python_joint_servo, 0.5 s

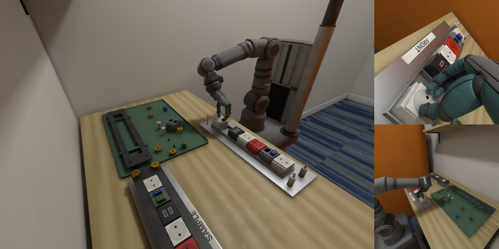R joints 10 -7 4 111 37 84 -105, 353 73 69, 0 0 -100, -4 100 0, 20, tips 12 20 105, 18 52 105, 4 52 105. Torso joints 355. Base. Camera 790 554 453, -40 -73 -55, -87 50 -3
arm.servo_j([0.179, -0.118, 0.066, 1.938, 0.650, 1.467, -1.840])
arm.gripper.move(0.020)
arm.move_thumb(0.012, 0.020, 0.105)
arm.move_index(0.018, 0.052, 0.105)
arm.move_middle(0.004, 0.052, 0.105)
torso.move(0.355)
base.move(0.000, 0.000, 0.000)

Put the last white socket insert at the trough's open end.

arm.servo_j([0.200, -0.095, 0.038, 1.943, 0.640, 1.473, -1.894])
arm.gripper.move(0.024)
arm.move_thumb(0.012, 0.016, 0.106)
arm.move_middle(0.004, 0.053, 0.105)
